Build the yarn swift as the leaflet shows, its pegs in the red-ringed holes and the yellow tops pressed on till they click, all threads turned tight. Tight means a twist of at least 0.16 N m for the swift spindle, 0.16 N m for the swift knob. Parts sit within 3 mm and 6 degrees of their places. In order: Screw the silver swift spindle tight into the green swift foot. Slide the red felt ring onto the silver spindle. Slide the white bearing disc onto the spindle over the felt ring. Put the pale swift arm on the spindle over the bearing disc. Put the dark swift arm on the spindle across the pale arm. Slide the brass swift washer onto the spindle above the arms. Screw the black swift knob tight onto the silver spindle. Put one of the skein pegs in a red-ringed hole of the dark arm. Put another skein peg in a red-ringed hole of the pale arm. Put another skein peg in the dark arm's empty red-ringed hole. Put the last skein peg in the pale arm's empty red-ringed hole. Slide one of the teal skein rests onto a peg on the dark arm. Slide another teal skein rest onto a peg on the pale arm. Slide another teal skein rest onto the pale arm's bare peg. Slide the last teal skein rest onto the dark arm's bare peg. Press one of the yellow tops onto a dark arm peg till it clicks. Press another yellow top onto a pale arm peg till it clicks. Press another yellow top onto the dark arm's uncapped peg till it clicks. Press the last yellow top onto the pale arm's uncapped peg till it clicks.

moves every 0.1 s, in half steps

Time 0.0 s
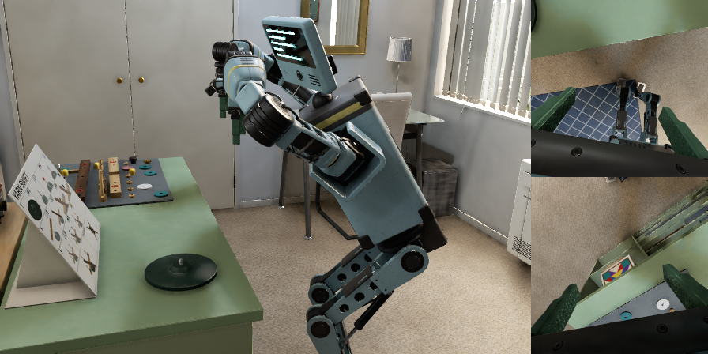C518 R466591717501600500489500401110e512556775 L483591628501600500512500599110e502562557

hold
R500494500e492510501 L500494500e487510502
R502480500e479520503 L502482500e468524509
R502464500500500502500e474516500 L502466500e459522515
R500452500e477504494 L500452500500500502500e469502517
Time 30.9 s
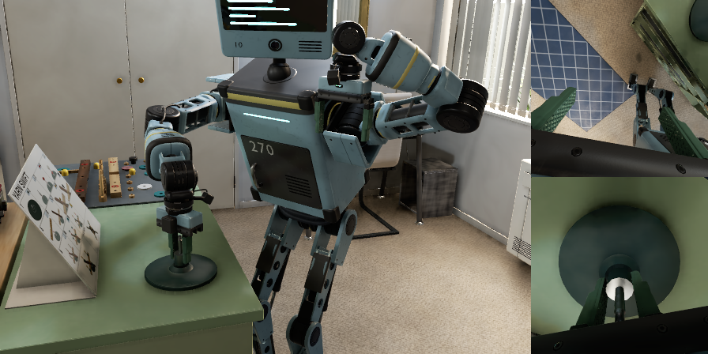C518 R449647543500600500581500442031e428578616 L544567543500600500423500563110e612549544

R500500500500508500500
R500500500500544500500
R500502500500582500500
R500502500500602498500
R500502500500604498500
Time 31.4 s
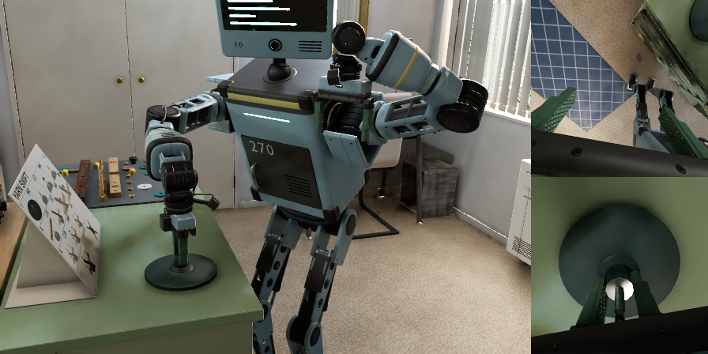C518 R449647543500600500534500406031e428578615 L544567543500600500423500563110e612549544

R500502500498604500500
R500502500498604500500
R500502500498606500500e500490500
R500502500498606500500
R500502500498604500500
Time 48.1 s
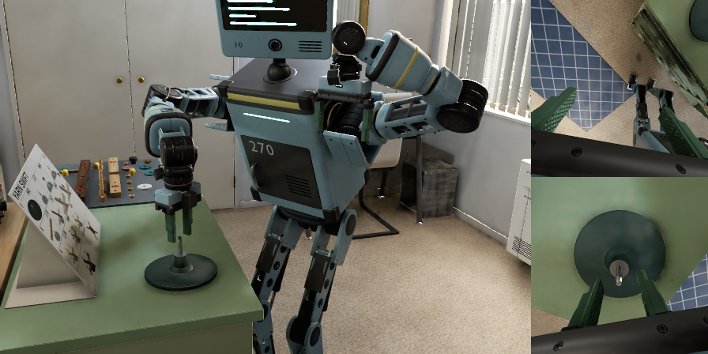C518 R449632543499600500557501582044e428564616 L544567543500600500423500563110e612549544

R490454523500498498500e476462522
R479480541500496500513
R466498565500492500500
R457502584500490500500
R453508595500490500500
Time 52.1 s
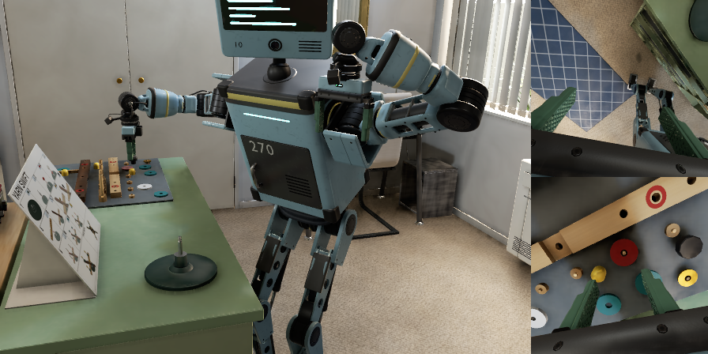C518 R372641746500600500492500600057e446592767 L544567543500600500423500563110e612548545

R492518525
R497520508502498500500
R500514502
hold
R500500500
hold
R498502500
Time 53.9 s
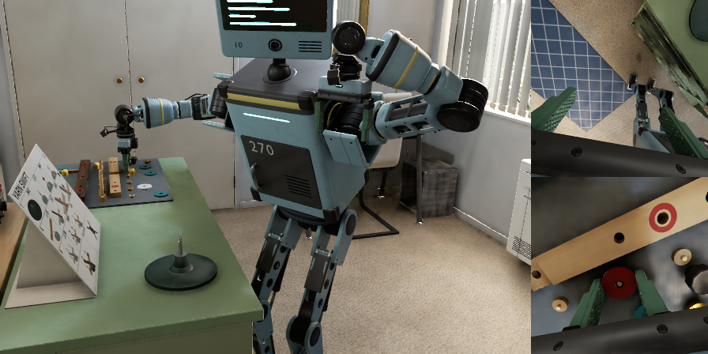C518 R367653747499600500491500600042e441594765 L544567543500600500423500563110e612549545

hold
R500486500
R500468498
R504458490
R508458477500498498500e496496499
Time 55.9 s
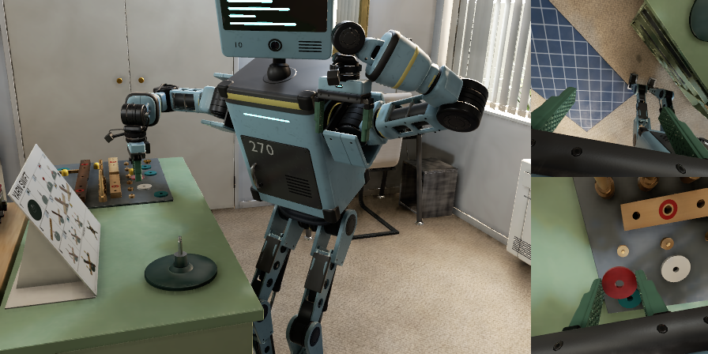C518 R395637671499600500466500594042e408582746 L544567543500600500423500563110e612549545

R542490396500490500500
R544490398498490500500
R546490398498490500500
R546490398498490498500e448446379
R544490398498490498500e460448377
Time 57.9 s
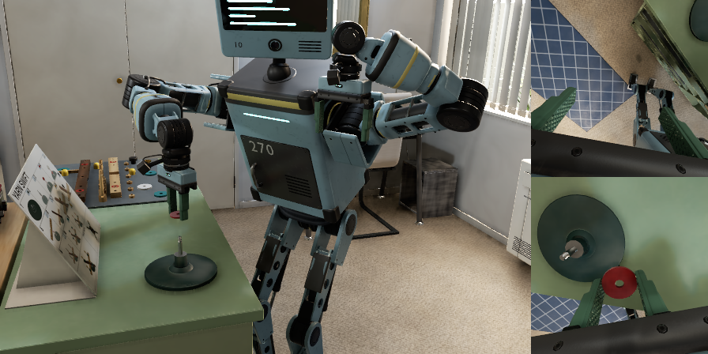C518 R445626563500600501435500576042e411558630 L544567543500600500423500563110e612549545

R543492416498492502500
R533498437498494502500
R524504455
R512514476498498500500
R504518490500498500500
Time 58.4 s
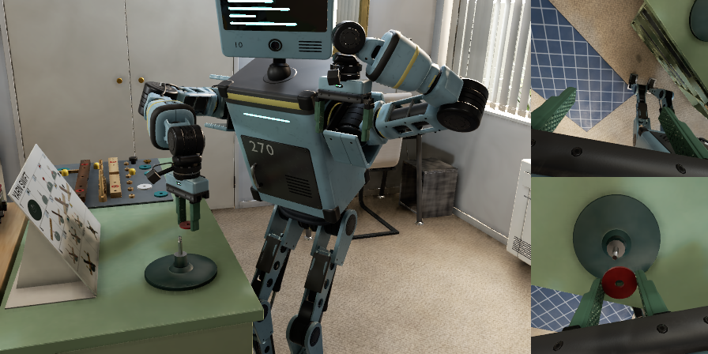C518 R453627547500600500431500572042e425562618 L544567543500600500423500563110e612549545

R498514498
hold
hold
hold
R493500495
R486500487
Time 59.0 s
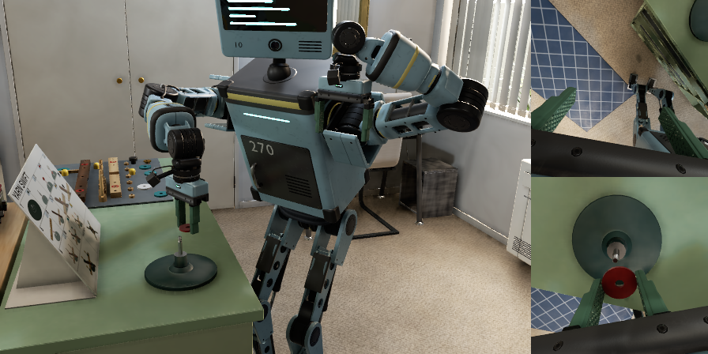C518 R453628547500600500431500572042e425563618 L544567543500600500423500563110e612549545

R481502482
R479506480
R485510483
R493514491
R498516498
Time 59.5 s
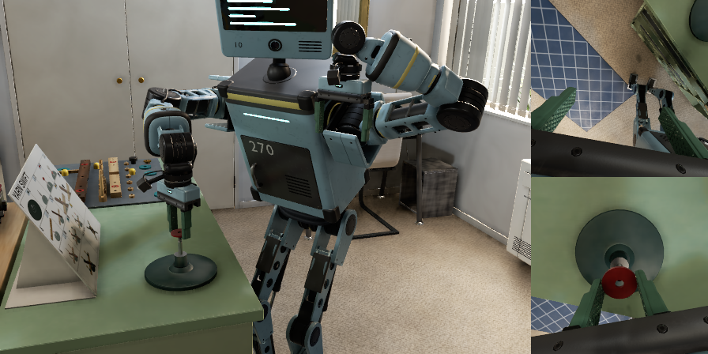C518 R449630543500600500431500572042e428566616 L544567543500600500423500563110e612549545

R498518500
R498518500
R498516500
R500512500
R502508500
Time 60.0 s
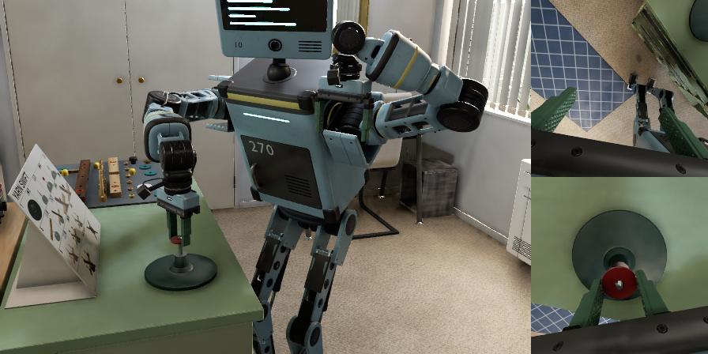C518 R448635543500600500431500572042e428568616 L544567543500600500423500563110e612549545

R502506500
R500506500
R500506500
hold
hold
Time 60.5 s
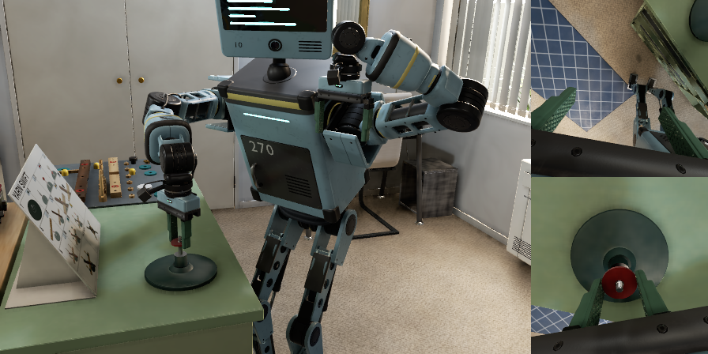C518 R449636543500600500431500572042e428569616 L544567543500600500423500563110e612549545

hold
R500510500
R500522500
R500530500
R500528500
R500522500
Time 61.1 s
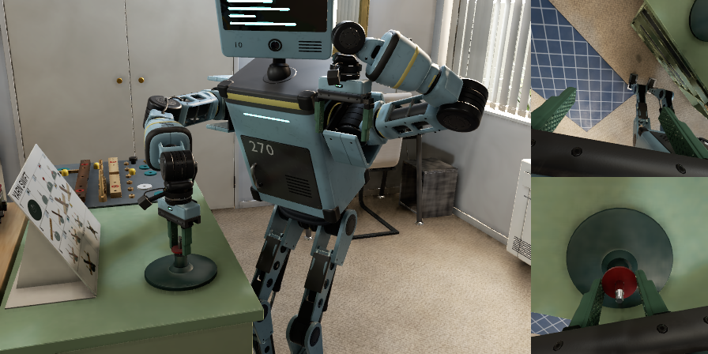C518 R449642543500600500430500572042e428572615 L544567543500600500423500563110e612549545

R500514500500500500514
R498508500
hold
R500502500
hold
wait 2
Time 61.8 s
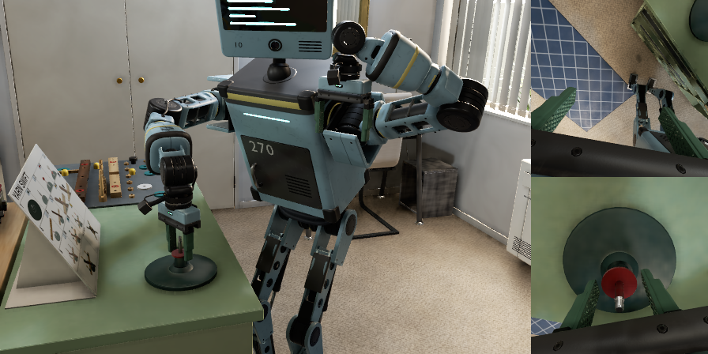C518 R448644543500600500431500572056e428573615 L544567543500600500423500563110e612549545

R500484500
R500466500
R500440500
R500426502
R492430511
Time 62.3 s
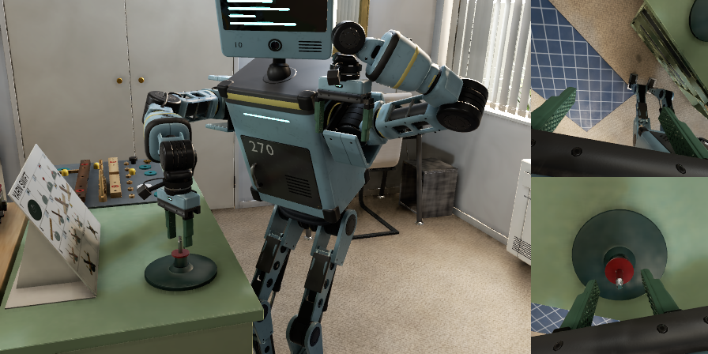C518 R449632543500600500430500572056e428567616 L544567543500600500423500563110e612549545

R482452521500500500509
R467478539
R451498559
R438508577
R435510584
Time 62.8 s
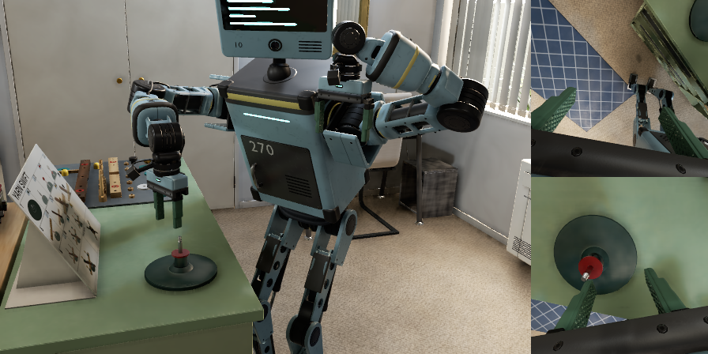C518 R439627555500600500430500572065e413561627 L544567543500600500423500563110e612549545

R436510588e427486581
R438510591
R439510593
R443512594
R447512594
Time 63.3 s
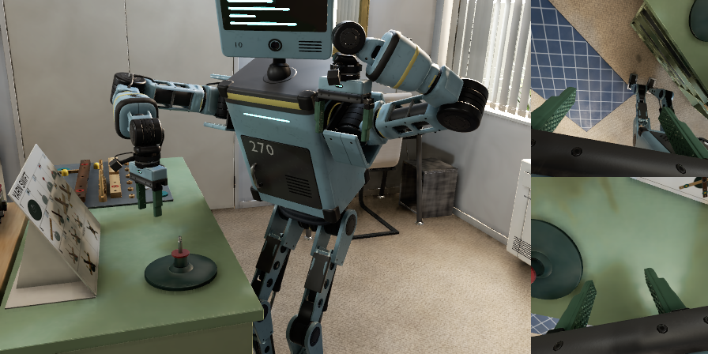C518 R422630580500600499431500572065e395559651 L544567543500600500423499563110e612549545

R449510597
R451510599e467498598
R452512599
R458510600
R462514603
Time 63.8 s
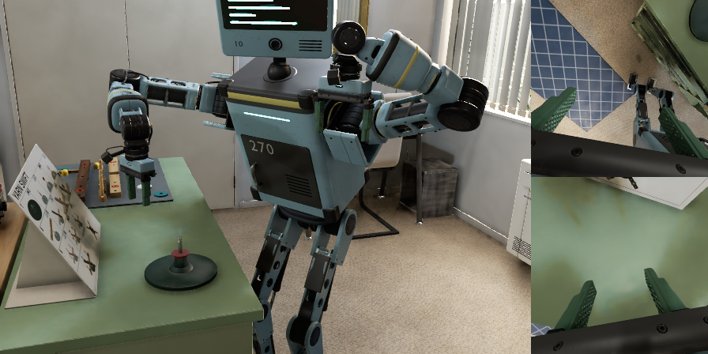C518 R410633607500600500430500572065e387561678 L544567543500600500423500563110e612548545

R464510605
R466510606
R470510604
R474512605
R475512607
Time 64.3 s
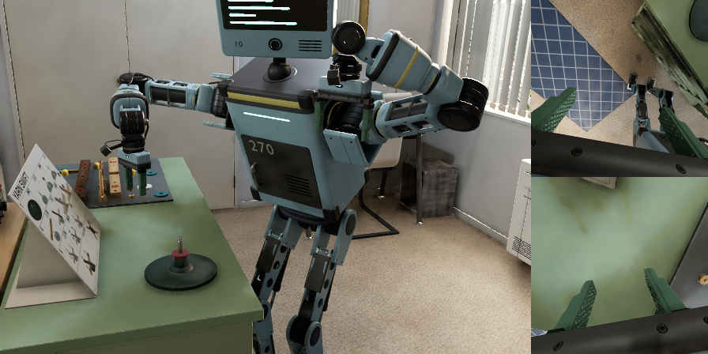C518 R401635635500600499430501572065e388567710 L544567543500600500423499563110e612548545

R479512608
R483512609
R485510609
R489510610e577548609
R491512610e586554600
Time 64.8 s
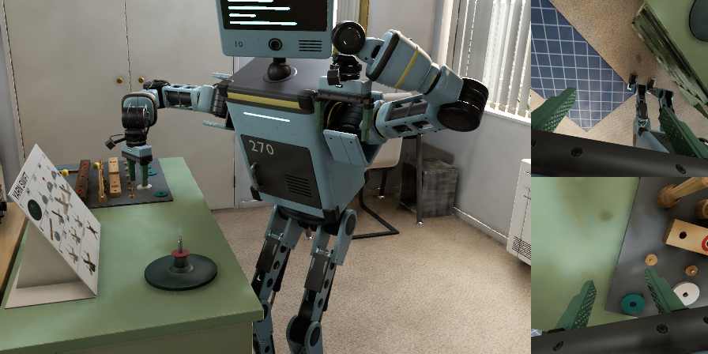C518 R397638664500600499430501572065e404578741 L544567543500600500423499563110e612549545

R495512611e596554590
R497510609e603542583
R500510604e602532568
R504510594e594524553
R504510574502500502500e577520536
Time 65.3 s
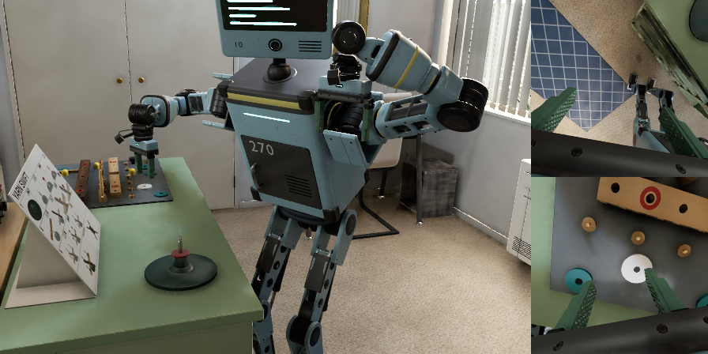C518 R397641692500600499430501572065e430589762 L544567543500600500423500563110e612549545

R503516555
R499518528
R500522512
R500514502
hold
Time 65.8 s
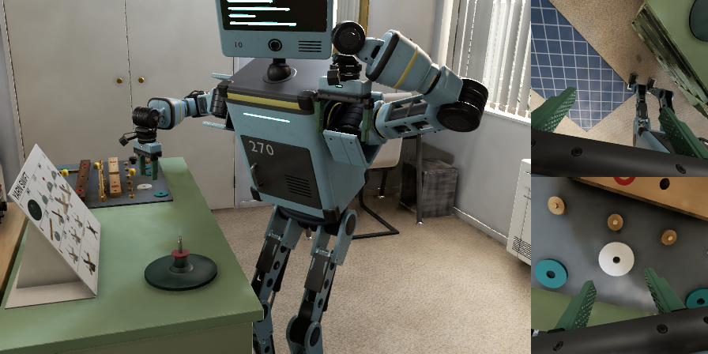C518 R398646700500600500430500572065e439590765 L544567543500600500423500563110e612549545

hold
hold
R493510493
R488520486
R485530483
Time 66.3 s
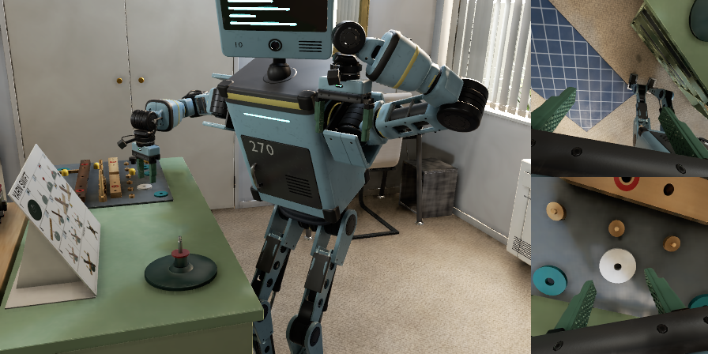C518 R396648698500600500430500572065e436590764 L544567543500600500423500563110e612549545

R484534485e476504488
R489528492
R496518497
R500508500
hold
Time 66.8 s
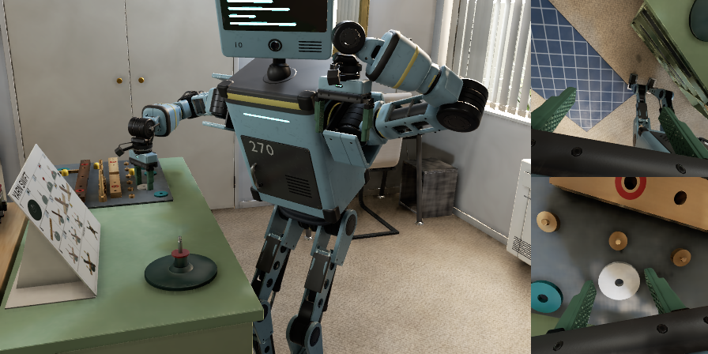C518 R394654696500600500430500572065e433590763 L544567543500600500423500563110e612549545

hold
R500500500500500500475
hold
R500502500
hold
hold
hold
R500502500500500500490
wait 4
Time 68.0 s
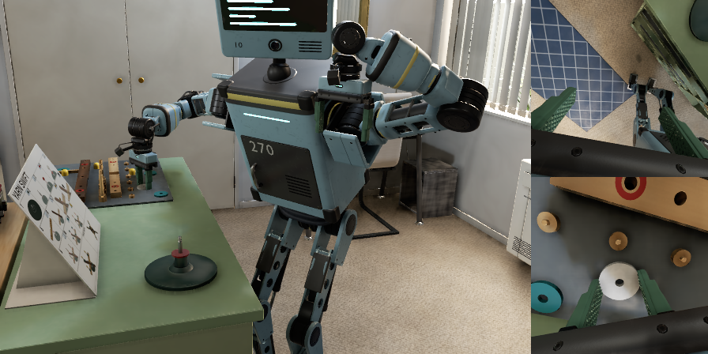C518 R394654696500600500430500572047e433590763 L544567543500600500423500563110e612549545

R500486500
R500470498
R502458490
R506456479e482502489
R508468455
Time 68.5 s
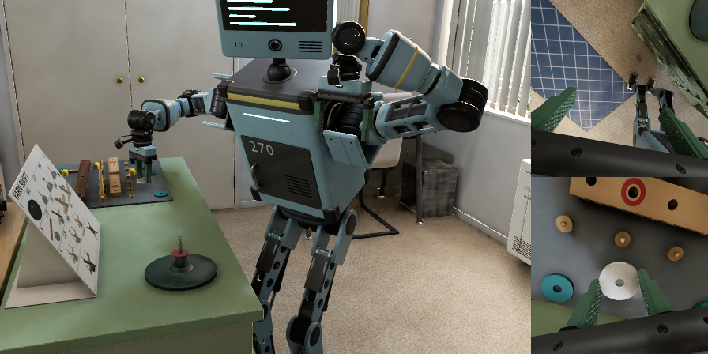C518 R395646694500600500430500572047e431590762 L544567543500600500423500563110e612549545

R510482431
R515488411
R519486400
R522486396
R524486395
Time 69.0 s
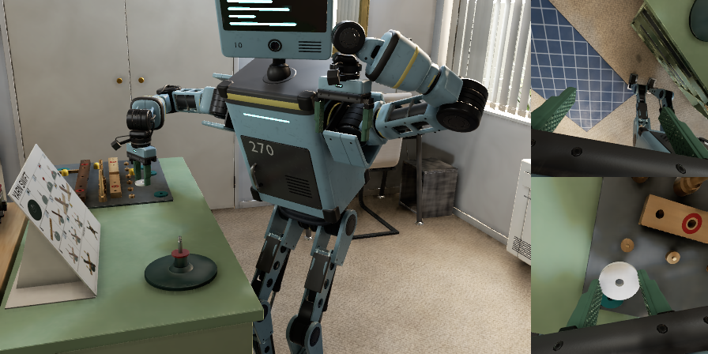C518 R399642671499600500430499572047e409582747 L544567543500600500423500563110e612549545

R526486397
R528486397
R530486398e436446388
R532486398e449444382
R532484398498500500500
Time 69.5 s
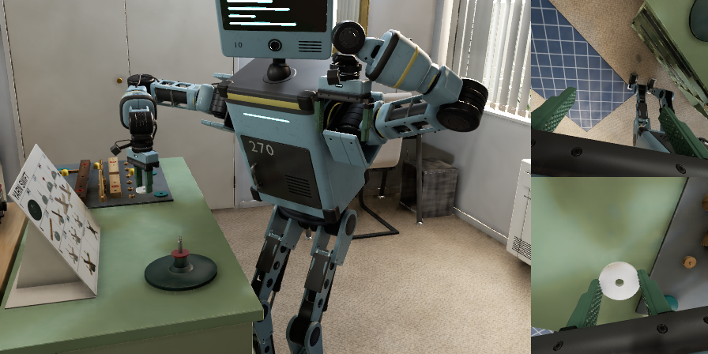C518 R406638643499600500430499572047e390568717 L544567543500600500423500563110e612549545

R535486401
R537486401
R537486401
R539486401e504470383
R543484402
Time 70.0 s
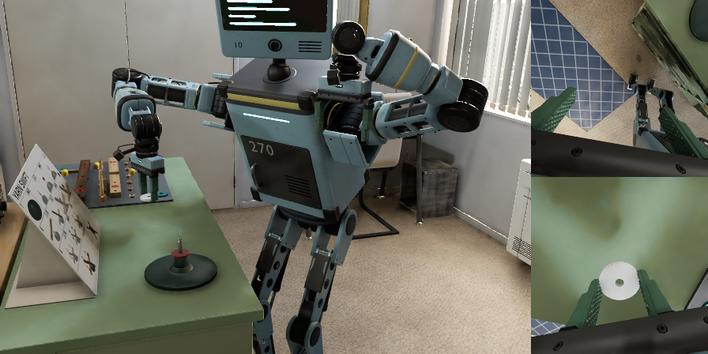C518 R416634617500600500430499572047e386560685 L544567543500600500423500563110e612549545

R543484404
R545486404
R547486405
R548486407
R550486407e542490410
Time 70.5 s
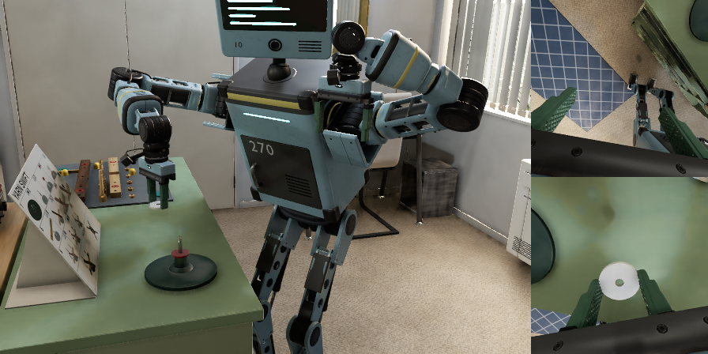C518 R427631593500600500430499572047e393557656 L544567543500600500423500563110e612549545

R550486409e547490415
R552486408
R554486408
R556486410
R555486414
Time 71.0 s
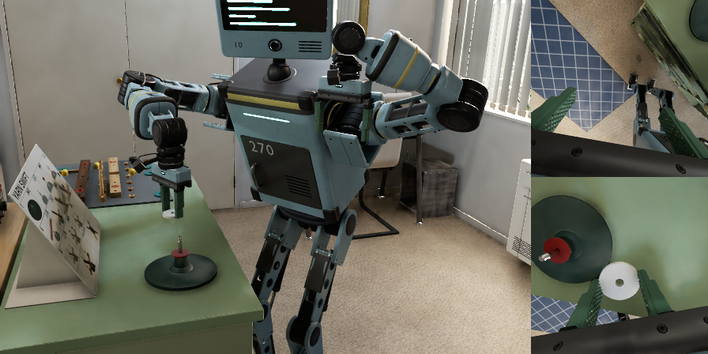C518 R440627568500600500430499572047e408557633 L544567543500600500423500563110e612549545

R554488420
R551490430
R538496446
R525504462
R514514480
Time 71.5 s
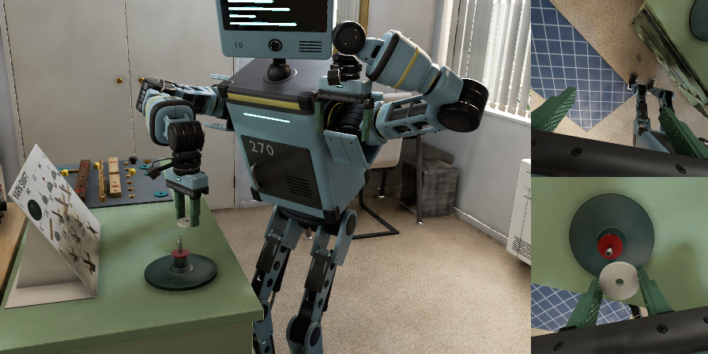C518 R453625549499600500430499572047e424560619 L544567543500600500423500563110e612549545

R505518493
R500514498
hold
hold
hold
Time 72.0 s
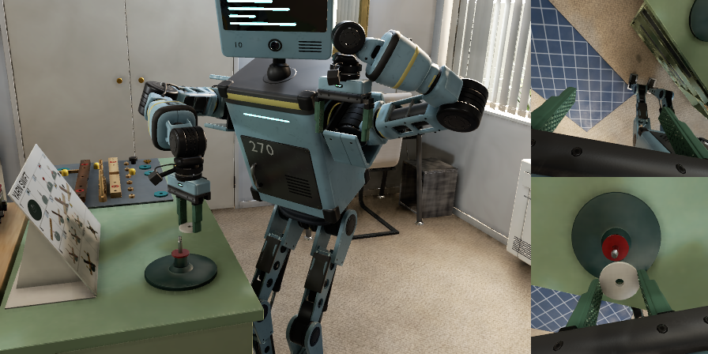C518 R454628548499600500430500572047e425561618 L544567543500600500423500563110e612549545

R493500495
R484500485500500498500
R477502478
R475504478
R483508483
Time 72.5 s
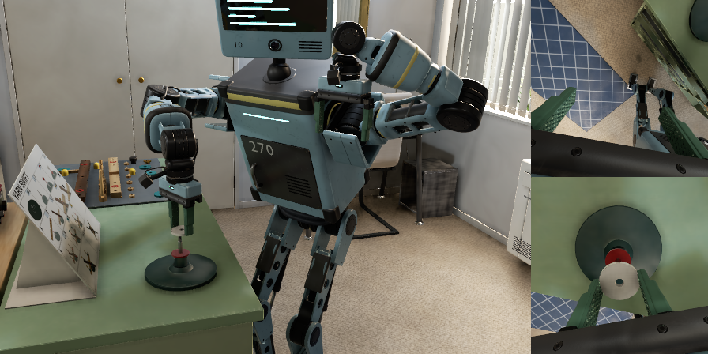C518 R449628544500600500430500572047e427563617 L544567543500600500423500563110e612549545

R491514490
R497518495
R498518498
R498516500
R500514502
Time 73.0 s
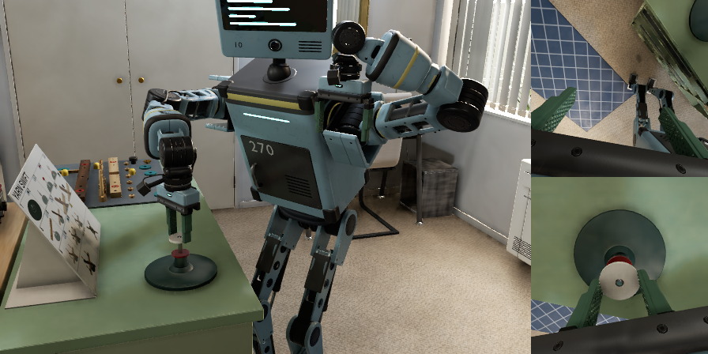C518 R449632543500600500430500572047e428566616 L544567543500600500423500563110e612549545

R502512502
R502508500
R500506500
R500510500
hold
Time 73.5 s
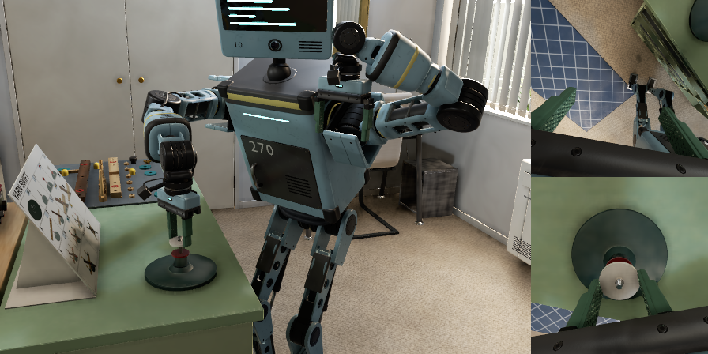C518 R449635543500600500430500572047e428568616 L544567543500600500423500563110e612549545

hold
hold
R500508500
R500518500
R500526500
R500526500
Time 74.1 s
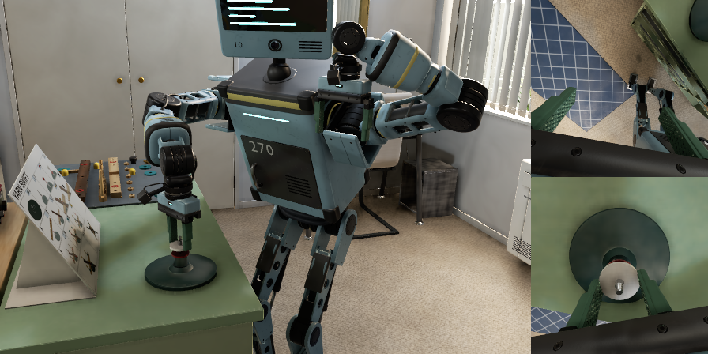C518 R449638543500600500430500572047e428570616 L544567543500600500423500563110e612549545

R500520500
R500512500500500500517
R500508500
hold
hold
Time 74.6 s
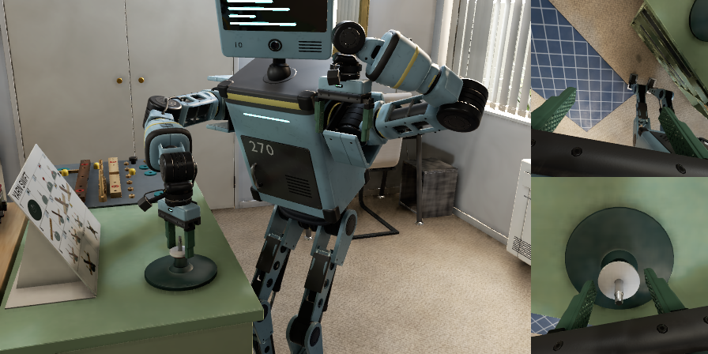C518 R449642543500600500430500572064e428571615 L544567543500600500423500563110e612549545

hold
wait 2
R500486500
R500468500
R500444502
R499430504500498500500
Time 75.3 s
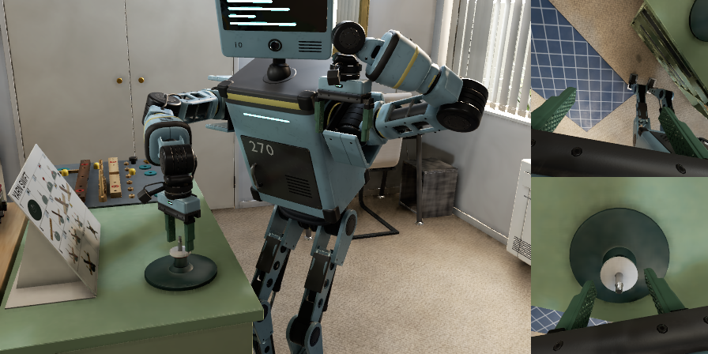C518 R449635543500600500430500572064e427568616 L544567543500600500423500563110e612549545

R495438515
R491458531500496500484e472462522
R482480556500490500500
R477494577500486500500
R472502595500486500500
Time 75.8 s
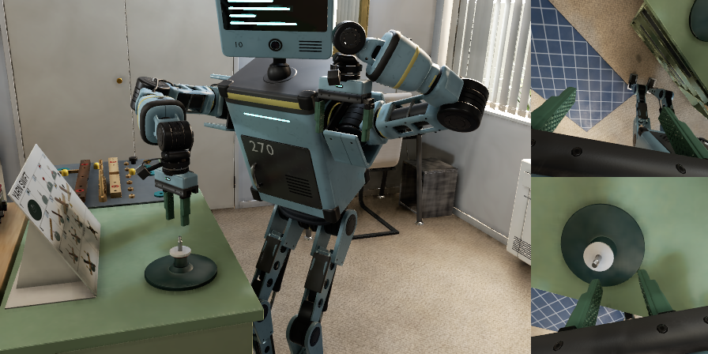C518 R445626554500600500426500567048e417559625 L544567543500600500423499563110e612549545

R469500600500484500500
R466502604502484500500
R466502604502484500500
R464502603502482500500
R462502603502482498500e448492592
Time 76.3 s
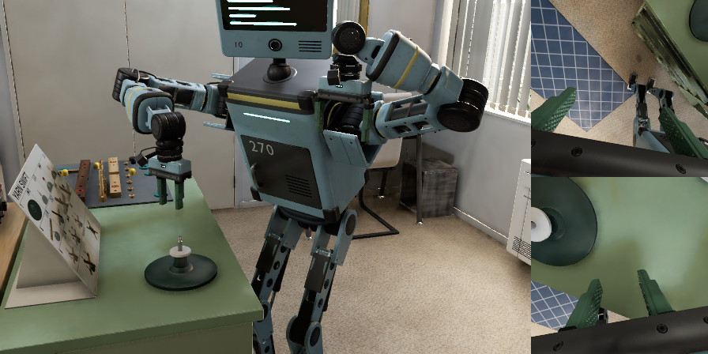C518 R437626582500600499416500555048e399555647 L544567543500600500423499563110e612549545

R460502603502484498500e453494597
R460502601502484500500e459500598
R458502600502482500500e464506603
R456502600502482500500e469508608
R456500600500484500500e478512614
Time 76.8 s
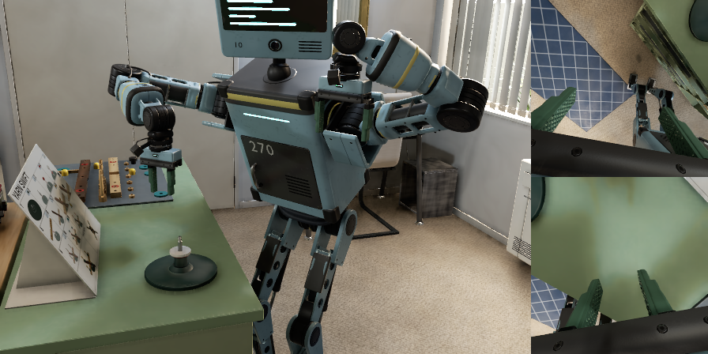C518 R426626609500600500409500541048e388556674 L544567543500600500423499563110e612549545

R456502600500484500500e484520617
R455502598502484500500e492524618
R453502597502484500500e502528620
R453502597502484500500e513534624
R451502599502482500500e523540624
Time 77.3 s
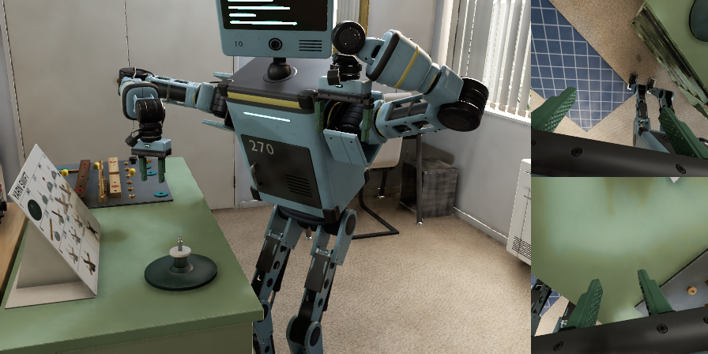C518 R415626633500600499404500528048e388563708 L544567543500600500423499563110e612548545

R449502597502482502500
R449500595502484502500
R447500594502484500500
R445500596502484500500
R445502594502484500500e566556586
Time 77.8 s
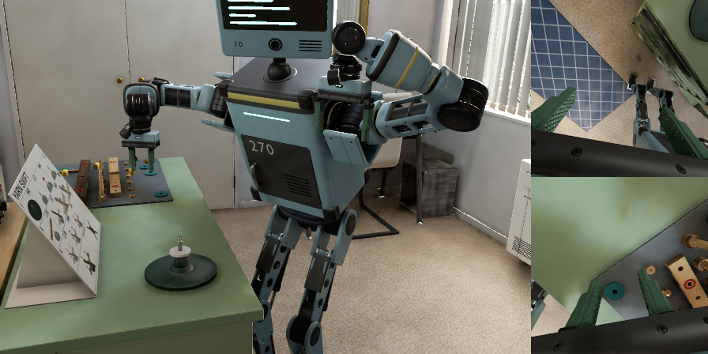C518 R401627661500600500401500511048e401576738 L544567543500600500423499563110e612548545

R446502592502484500500
R442500591500484500500
R441500593502484500500
R441502593502484502500
R440502589502482502500e548504537
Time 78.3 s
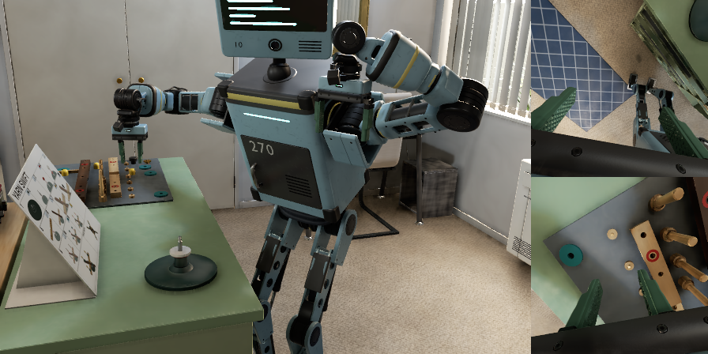C518 R386627686500600499400500496048e418587754 L544567543500600500423500563110e612549545

R438500589502482500500e539490531
R436500588502484500500e529488521
R436508586502484500500e522500514
R437516585500484502500e517504509
R442538577500486500500e511502506
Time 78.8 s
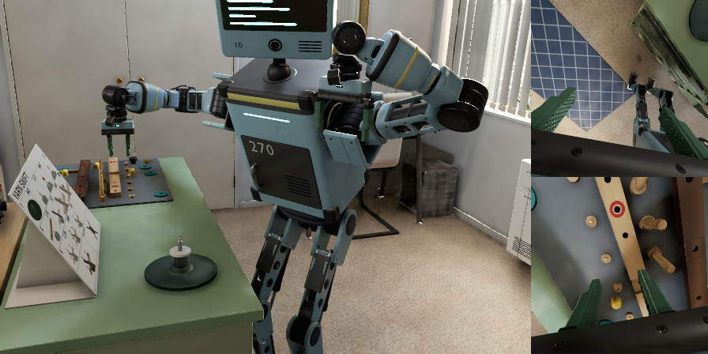C518 R370629710500600499402500480048e427586760 L544567543500600500423500563110e612549545

R450558566502488500500e508504503
R461564548502490502500
R470560533502492502500
R483546517
R493530507
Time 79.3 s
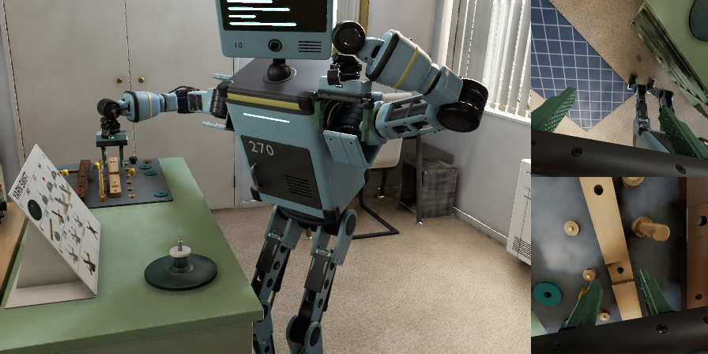C518 R360644722500600500404500473048e427586760 L544567543500600500423500563110e612549545

R498514502
R500504500
hold
hold
R500510498
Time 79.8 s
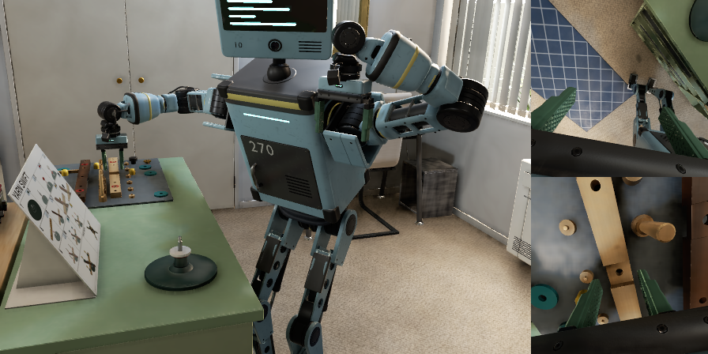C518 R360646722500600500404500473048e427586760 L544567543500600500423500563110e612549545

R500522500e498506498
R500534500e500512498
R500536500
R500528500
R500518500500498500476
